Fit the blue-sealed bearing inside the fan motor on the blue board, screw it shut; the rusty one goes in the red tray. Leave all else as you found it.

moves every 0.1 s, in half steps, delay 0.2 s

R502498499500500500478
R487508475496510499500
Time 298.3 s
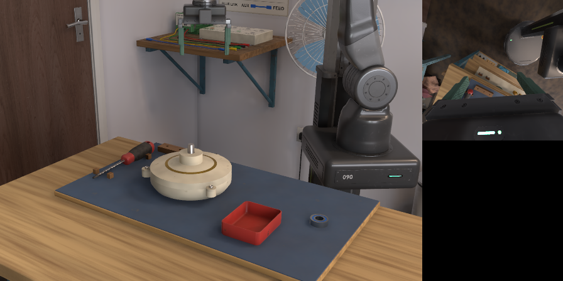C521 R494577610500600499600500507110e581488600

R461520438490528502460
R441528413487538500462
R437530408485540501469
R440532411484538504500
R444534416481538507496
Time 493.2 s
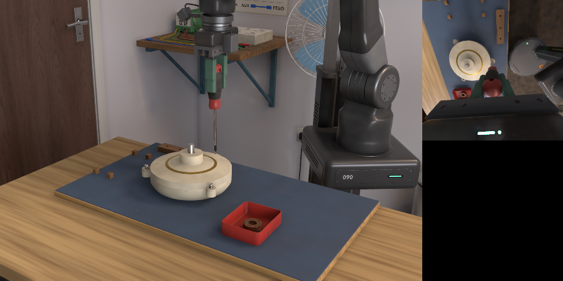C521 R502581534500600500551500586031e579492578

R502508499500434500500
R502512499500478500500
hold
R503504501500500500500
hold
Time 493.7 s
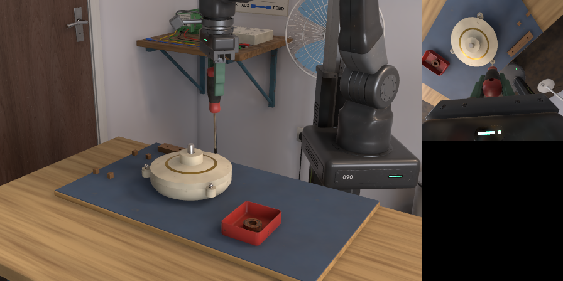C521 R502582534500600500471500596031e578492577

hold
R503504501500548500500
R503504501500596500500
R503504501500614500500
R503504501500614500500
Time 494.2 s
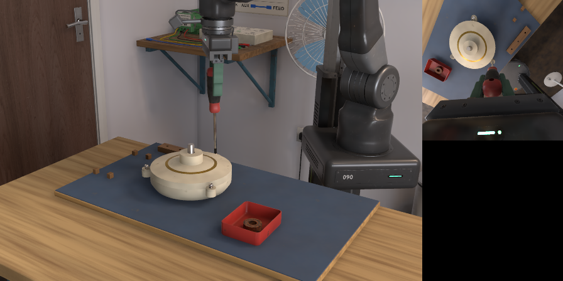C521 R502582534500600500494500600031e578492577

R503504503501614502500
R503504503501616502500
R503504501500616500500
R503504501500614500500
R503504501501614502500
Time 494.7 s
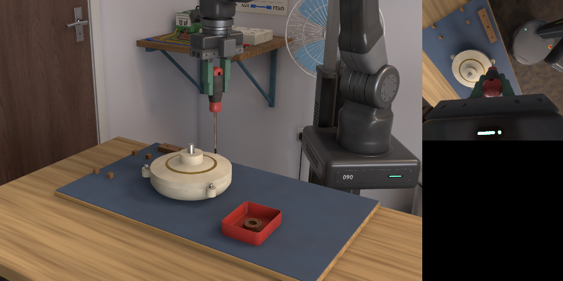C521 R502582534500600500579500562031e578492577

R503504501501616502500
R503504501501616502500
R503504501501614502500
R503504501501614502500
R503504501501616502500
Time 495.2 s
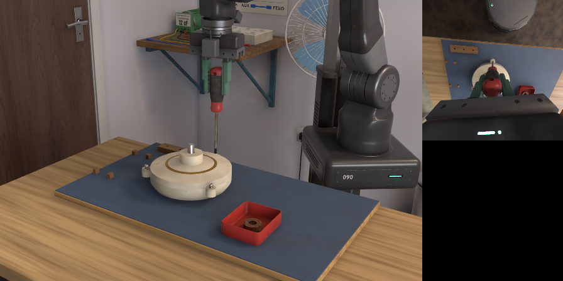C521 R503582534500600500587500451031e578492577

R503504501501616502500
R503504501501614502500
R503504501501614502500
R503504501501616502500
R501504502501616502500
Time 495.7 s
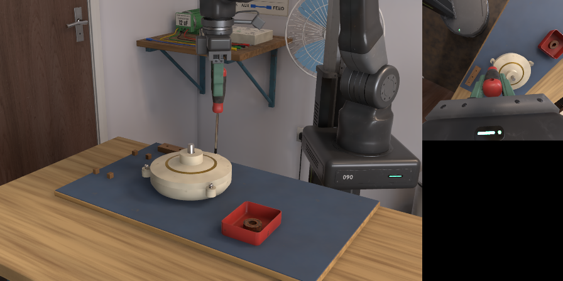C521 R503583534500600500499500400031e578492577

R501504502500616500500
R501504502500614500500
R502502499501606502500
R503494501503568501500
R503486501500518500500
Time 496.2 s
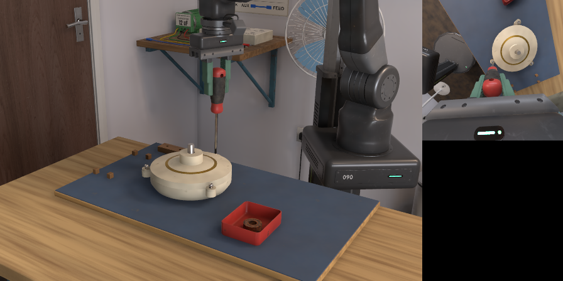C521 R502583534501600499412500452031e578492577

R503486503500458500500
R503494501500412500500
R503498501500392500500
R503498501500388500500
R503498501500388500500
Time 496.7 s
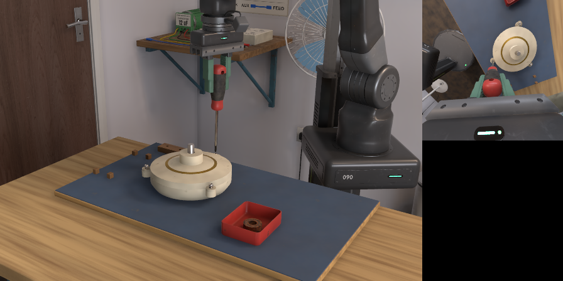C521 R503581534500600500427500432031e579492578

R503498501502386499500
R501498502502386499500
R501500502500388500500
R501500504500388500500
R503498503500388500500
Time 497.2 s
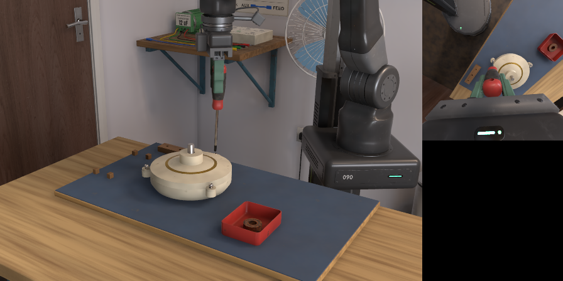C521 R503581534500600500515500401031e579492578

R503498501500388500500
R500498500502388499500
R500498500502386499500
R500498500500386500500
R503498501500388500500
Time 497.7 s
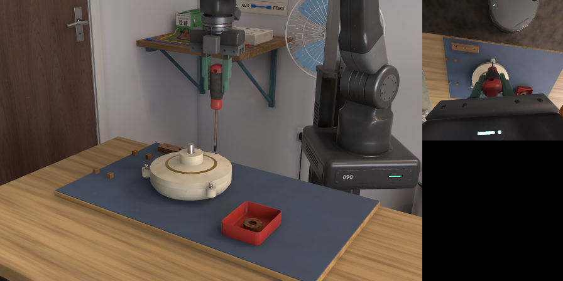C521 R502581534500600501597500475031e579492578

R503498501500388500500
R502498499500388500500
R500498500500388500500
R500498500500386500500
R503500501500386500500
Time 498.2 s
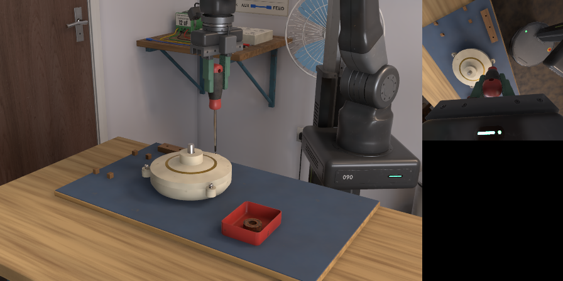C521 R502581534500600500568500573031e579492578

R503502501502388499500
R502504499502396499500
R502508499500434500500
R503510501
R503506501
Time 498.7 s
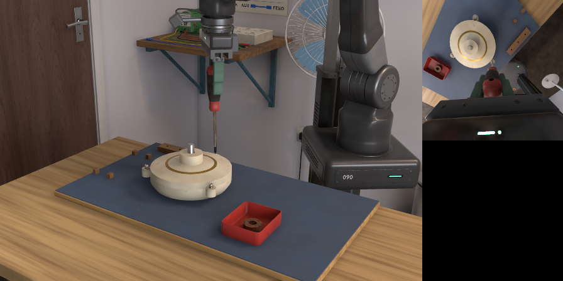C521 R502582534500600500475500597031e578492577

R503504501500500500500
hold
hold
R503504501500548500500
R503504501500596500500
R503504501500614500500
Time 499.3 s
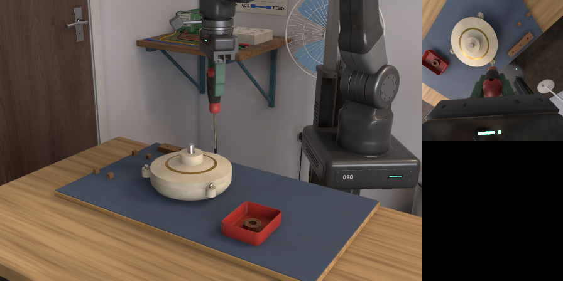C521 R502583534500600500471500596031e578492577

R503504501500614500500
R503504501500614500500
R503504501501616502500
R503504501501616502500
R503504501499614503500
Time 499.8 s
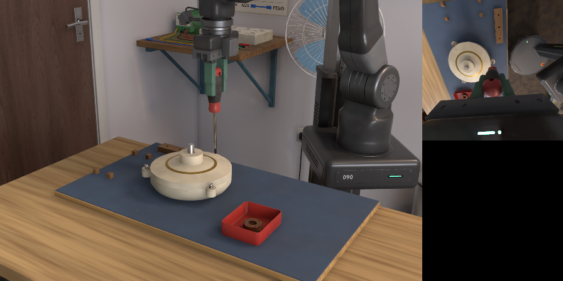C521 R502583534500600500563500577031e578492577

R503504501499614503500
R503504501499616503500
R503504501500616500500
R502504499500616500500
R502504499501614502500
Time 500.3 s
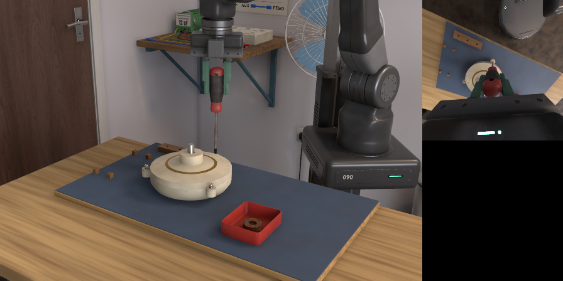C521 R502583535500600500600500492031e578492577

R503504501501614502500
R503504501501616502500
R503504501501616502500
R502504499501614502500
R502504499501614502500
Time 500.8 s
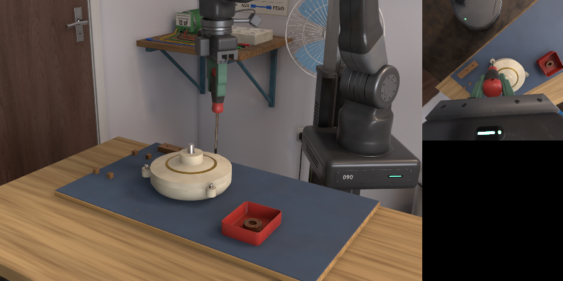C521 R503583534501600500530500405031e578492577

R502504499501616502500
R501504502501616502500
R501504502501614502500
R501502502501608502500
R503494501501568502500
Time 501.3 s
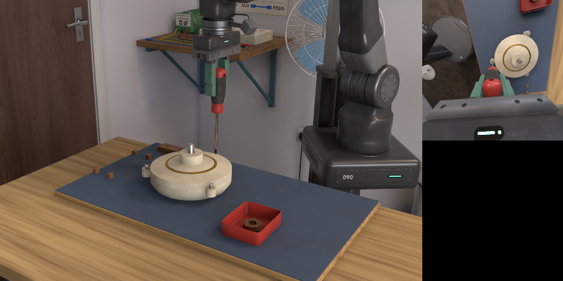C521 R503583534501600500431500428031e578492577

R503486501501518502500
R503486501501458502500
R503494501500410500500
R503498501501390497500
R503498501501388497500
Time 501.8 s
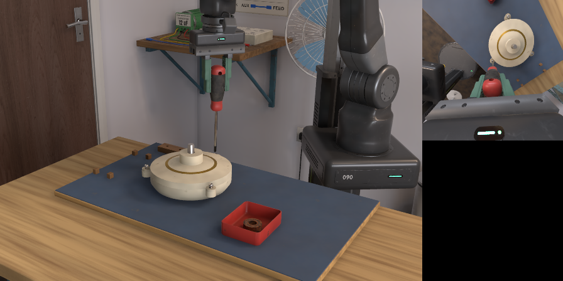C521 R502581534500600500407500464031e579492578

R503498501500388500500
R503498503500388500500
R503498503500388500500
R501500502500388500500
R501500502500388500500
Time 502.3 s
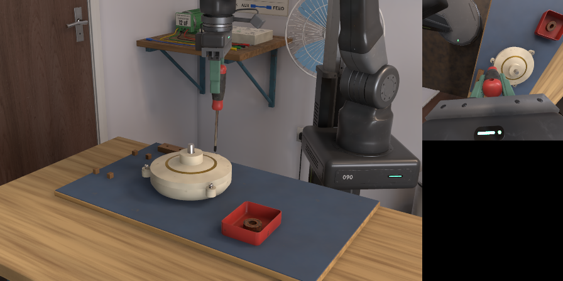C521 R503581534500600500493500400031e579492578

R501498502502388499500
R501498502502386499500
R503498501500386500500
R503498501500388500500
R501498502500388500500
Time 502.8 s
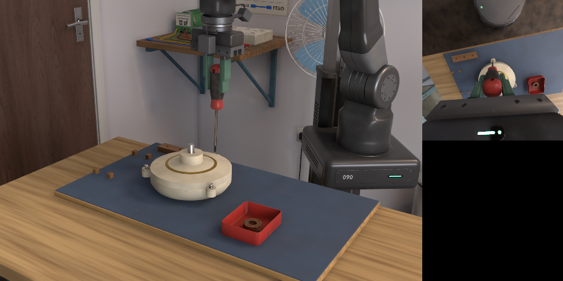C521 R502581535500600500584500446031e579492578

R500500500502388499500
R500498500502388499500
R502498499500386500500
R503498501499386498500
R503498501499388498500
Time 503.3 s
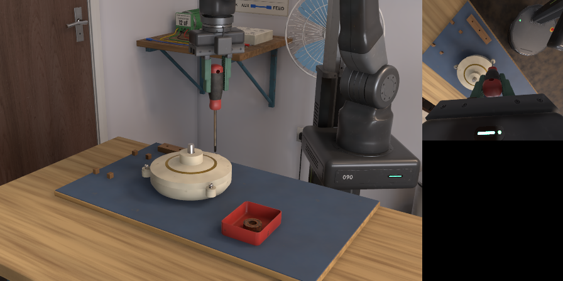C521 R502581534500600501588500548031e578492578

R500498500500388500500
R502500499500388500500
R502504499500396500500
R502510499500434500500
R503512501
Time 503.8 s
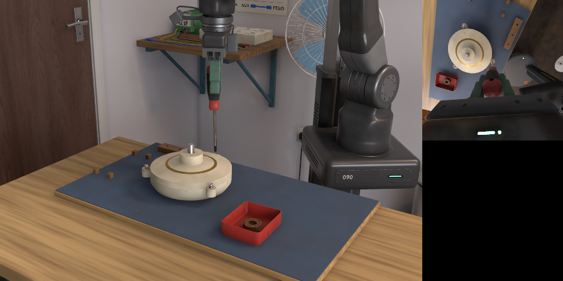C521 R502581534500600500500500600031e578492577

R503506501500496500500
hold
R503504501
hold
R503504501500508500500
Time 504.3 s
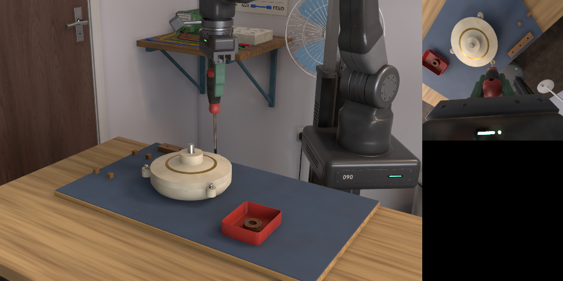C521 R502583534500600500470500596031e578492577

R503504501500548500500
R503504501500592500500
R503504503500612500500
R503504503500614500500
R503504501500614500500
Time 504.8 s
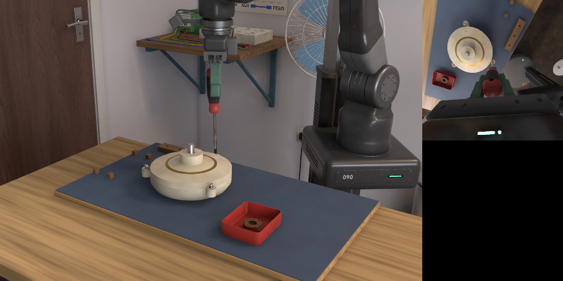C521 R502583534500600500515500599031e578492577

R503504501501616502500
R503504501501616502500
R503504501499614503500
R503504501499614503500
R502504499501616502500
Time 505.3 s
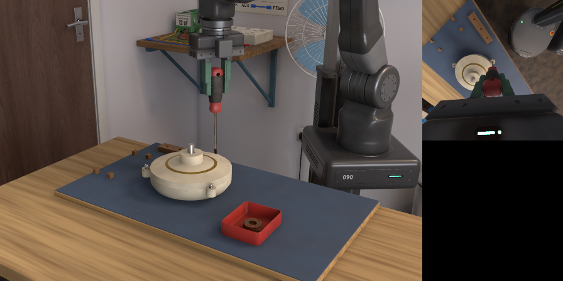C521 R502583535500600500594500534031e578492577

R502504499501616502500
R502504499499616503500
R503504501499614503500
R502504499499614503500
R500504500501616502500
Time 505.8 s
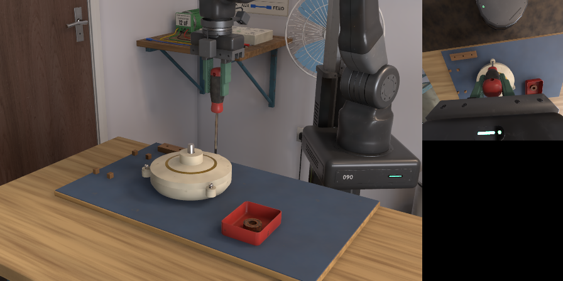C521 R503583534501600500575500434031e578492577

R500504500501616502500
R501504502501616502500
R503504501501614502500
R503504501501614502500
R500504500501616502500
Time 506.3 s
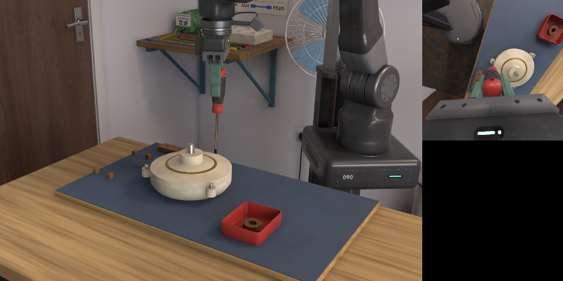C521 R503583534501600500488500401031e578492577

R500504500501616502500
R501502502501608502500
R503494501501568502500
R503486501501516502500
R503486501503458501500
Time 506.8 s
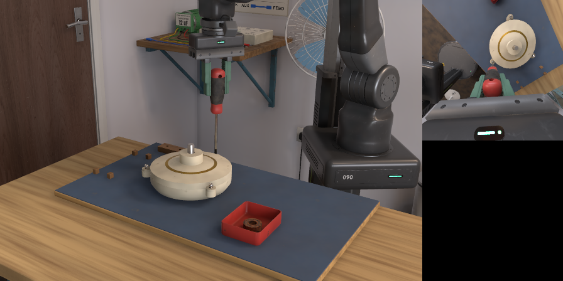C521 R502583534501600499406500466031e578492577

R503494501500412500500
R503498501500392500500
R503498503500388500500
R503498501502386499500
R501500502501388497500
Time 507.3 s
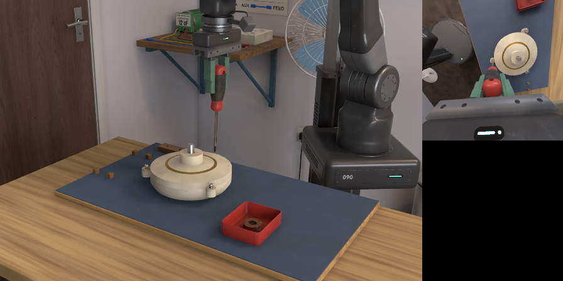C521 R503581534500600500443500418031e579492578

R501500502499388498500
R503498501500388500500
R503496501500388500500
R503498501500386500500
R501500502500386500500
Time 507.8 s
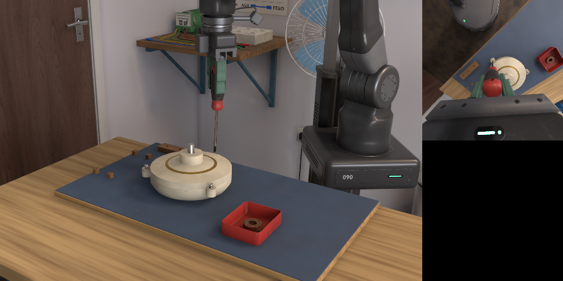C521 R503581534500600500545500411031e578492578

R501498502500388500500
R501498502502388499500
R501498502502388499500
R502498499500388500500
R502498499500386500500
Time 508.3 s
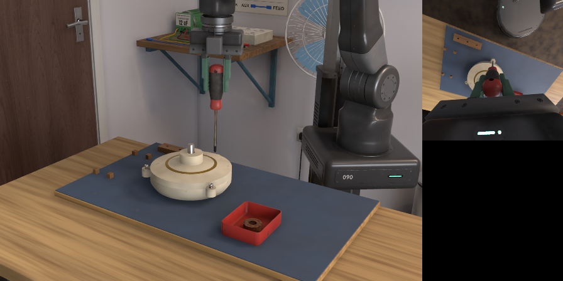C521 R502581535500600501600500497031e578492578

R503498501500386500500
R501498502500388500500
R500498500500388500500
R502500499500388500500
R502502499499388498500
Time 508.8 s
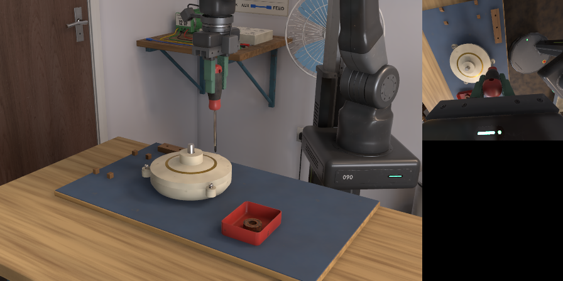C521 R502581534500600500551500586031e578492578

R503504501499394498500
R503508501500434500500
R503510501
R503508501500496500500
R503504501
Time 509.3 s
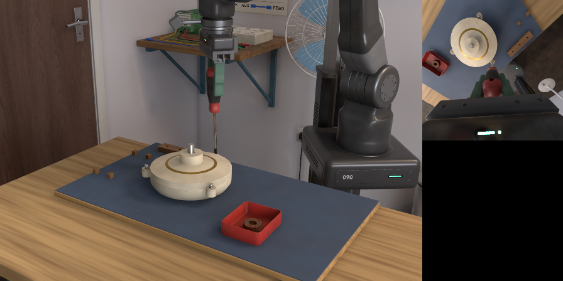C521 R502583534500600500471500596031e578492577

hold
hold
R503504501500550500500
R503504501500600500500
R503504501500616500500
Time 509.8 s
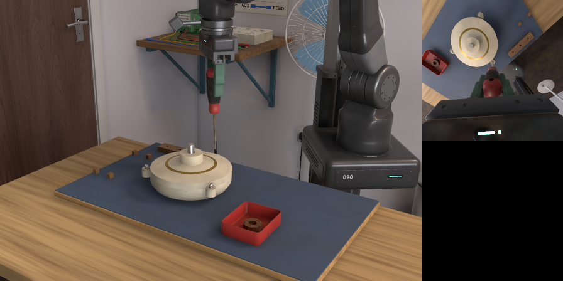C521 R502583534500600500475500597031e578492577

R503504501501616502500
R503504501501618502500
R503504501501618502500
R503504501498618501500
R503504501499618503500
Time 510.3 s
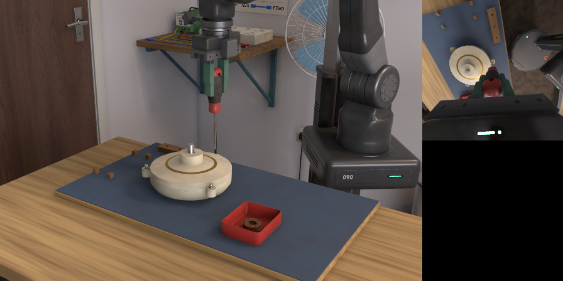C521 R502583534500600500573500568031e578492577

R503504501501618502500
R502504499501618502500
R502504499499618503500
R502504499499618503500
R502504499499618503500
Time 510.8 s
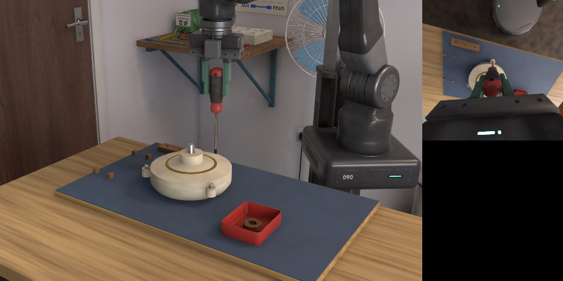C521 R502583535501600500597500476031e578492577

R500504500501618502500
R500504500501618502500
R500504500501618502500
R503504501501618504500
R503504501501620504500
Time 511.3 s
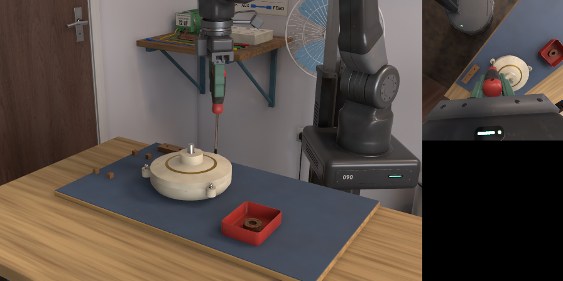C521 R503583534501600500512500401031e577492577

R501504502501620502500
R501504502501612502500
R501504502501572502500
hold
hold
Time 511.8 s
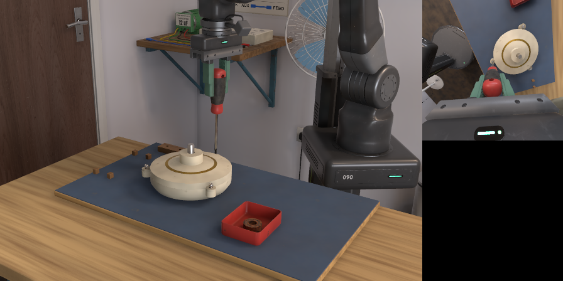C521 R502583534501600500422500438031e578492577

hold
R503502501501498502500
R503498501501490502500
R501488502
R501472502500490500500
R501454497500454500500
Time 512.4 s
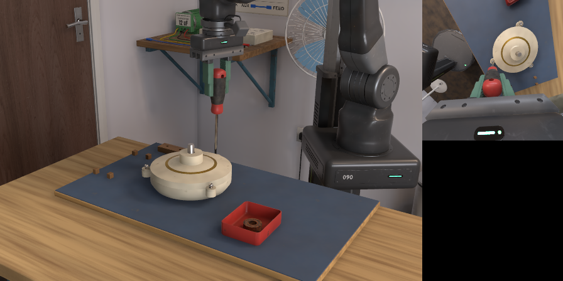C521 R503583534500600500422500438031e578492577

R503444490500416500500
R501456480502398499500
R501474472502394499500
R500488464500392500500
R498494460500392500500
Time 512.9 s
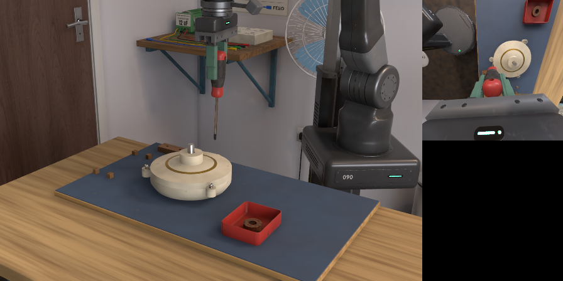C521 R502572532500600500465500406031e580492578

R498496460500394500500
R499496462499394498500
R499494462499394498500
R498494460500394500500
R498496460500394500500
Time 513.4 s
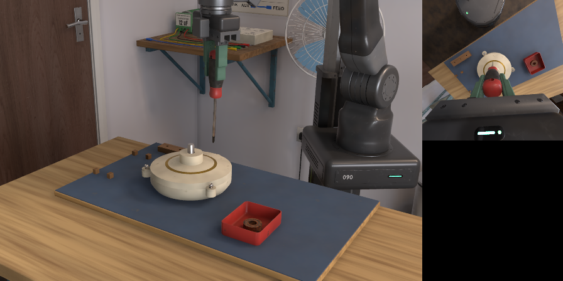C521 R501571521500600500561500421031e577494572

R499496462500394500500
R498496460500392500500
R498494460500392500500
R498496460500394500500
R498496460500394500500
